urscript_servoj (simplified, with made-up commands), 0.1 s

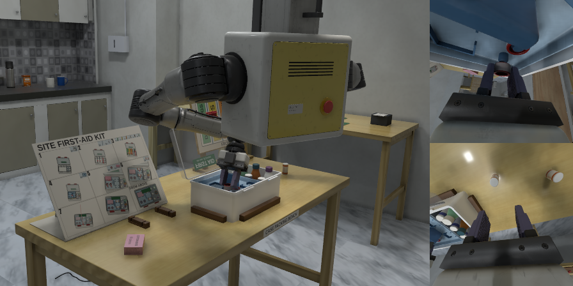R joints 83 62 -102 105 82 -73 34, 483 -353 178, 0 0 -100, 18 -98 0, 50. L joints 72 3 -112 110 90 -93 55, 246 -3 119, -28 42 -87, -83 -56 0, 28. Torso joints 408. Base. Camera -896 827 588, 81 -54 -23, -55 -83 3
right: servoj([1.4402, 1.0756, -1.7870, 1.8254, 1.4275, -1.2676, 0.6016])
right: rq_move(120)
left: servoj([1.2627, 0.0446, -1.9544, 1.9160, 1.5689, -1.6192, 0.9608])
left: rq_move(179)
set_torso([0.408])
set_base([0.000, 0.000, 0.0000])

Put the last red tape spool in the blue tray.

left: servoj([1.2595, 0.0442, -1.9572, 1.9118, 1.5654, -1.6173, 0.9586])
left: rq_move(254)
set_base([0.000, 0.000, -0.0002])
